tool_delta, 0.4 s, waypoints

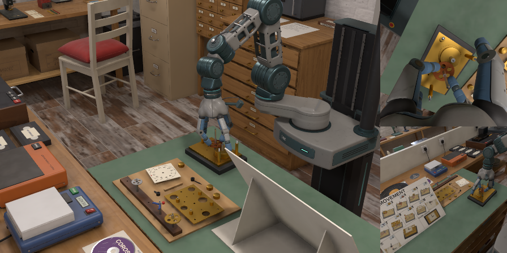R 83 828 1457, 8 99 -14, -91 2 -42, 32, tips 0 -24 157, 98 0 156, 0 27 158, -97 0 156. Base. Camera 1725, 0 47 88, 100 1 0

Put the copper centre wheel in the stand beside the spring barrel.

R499500504500500500485t500510496i500500500m500483493r500500500 B500500500
